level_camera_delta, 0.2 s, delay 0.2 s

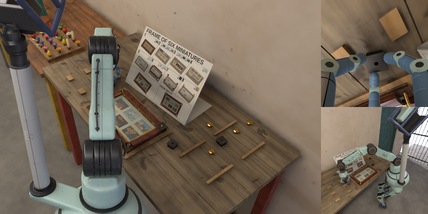R -241 1044 1291, -1 100 0, 90 1 -44, 34, tips 0 -23 147, 22 13 147, -23 13 147. Base. Camera 1075, 1 69 72, 100 -1 0

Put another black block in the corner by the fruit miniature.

R500501500500500500483t500512496i487492495m513492495 B500500500
